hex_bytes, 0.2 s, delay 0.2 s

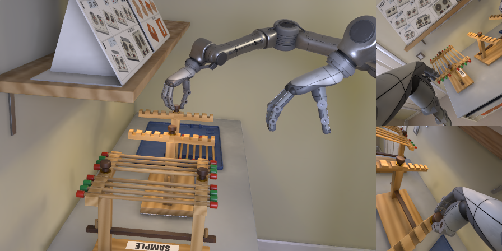R -13 448 1598, 1 100 1, -90 1 -43, 24, tips 15 31 135, 25 70 136, 7 71 136, -11 69 132. L 270 294 949, 0 100 0, 100 0 -6, 104, tips 9 10 133, 25 -112 135, 6 -113 135, -11 -113 131. Base. Camera 755, 2 31 95, 100 -6 0

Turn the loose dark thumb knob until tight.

7FD805801813803CA2F137F87F18178028018057F57F980C8008008007FD7FC803800800800000800800800800800800800800800800800800800800800
